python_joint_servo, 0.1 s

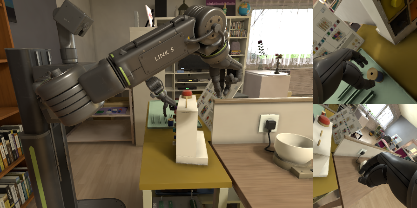R joints 101 62 -73 76 107 -75 -23, 583 -340 1092, 11 9 -99, 76 64 14, 6, tips 12 30 105, 20 48 105, 5 48 105, -8 34 56, -17 33 50. L joints 103 52 -117 121 51 -55 72, 507 161 851, 0 0 -100, -98 22 0, 43, tips 12 -11 105, 20 -67 105, 5 -67 105, -8 -34 56, -18 -32 50. Torso joints 625. Base. Camera 386 -821 1200, 4 96 -27, 100 -5 -2
right.servo_j([1.756, 1.076, -1.276, 1.333, 1.862, -1.306, -0.402])
right.gripper.move(0.006)
right.move_thumb(0.012, 0.030, 0.105)
right.move_index(0.020, 0.048, 0.105)
right.move_middle(0.005, 0.048, 0.105)
right.move_ring(-0.008, 0.034, 0.056)
right.move_little(-0.017, 0.033, 0.050)
left.servo_j([1.802, 0.910, -2.040, 2.107, 0.896, -0.952, 1.253])
left.gripper.move(0.043)
left.move_thumb(0.012, -0.011, 0.105)
left.move_index(0.020, -0.067, 0.105)
left.move_middle(0.005, -0.067, 0.105)
left.move_ring(-0.008, -0.034, 0.056)
left.move_little(-0.018, -0.032, 0.050)
torso.move(0.625)
base.move(0.000, 0.000, 0.000)

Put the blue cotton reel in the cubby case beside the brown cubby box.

right.servo_j([1.756, 1.076, -1.277, 1.335, 1.860, -1.306, -0.400])
right.move_thumb(0.012, 0.031, 0.104)
right.move_index(0.019, 0.048, 0.105)
right.move_middle(0.005, 0.049, 0.105)
right.move_ring(-0.008, 0.034, 0.055)
left.servo_j([1.797, 0.907, -2.041, 2.104, 0.892, -0.951, 1.256])
left.move_thumb(0.013, -0.012, 0.105)
left.move_index(0.020, -0.066, 0.105)
left.move_middle(0.005, -0.066, 0.105)
